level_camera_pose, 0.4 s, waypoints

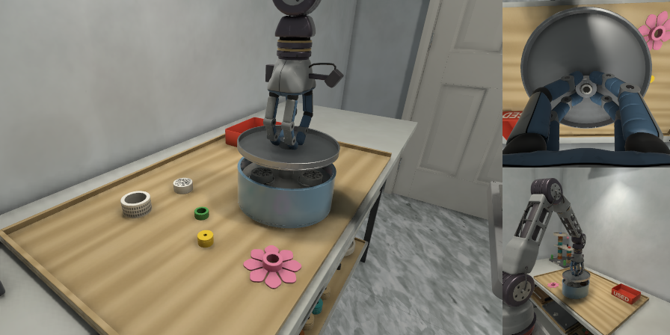R 76 206 554, 1 100 0, -56 0 -83, 9, tips 19 -12 146, 18 13 147, -18 14 146, -18 -13 146. Base. Camera 362, 1 44 90, 100 -1 0
R519551389501600500444500417009t500500500i500500500m500500500r500500500 B500500500

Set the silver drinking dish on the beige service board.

R521541394501600500444500417000t499509496i500487495m500488495r500512495
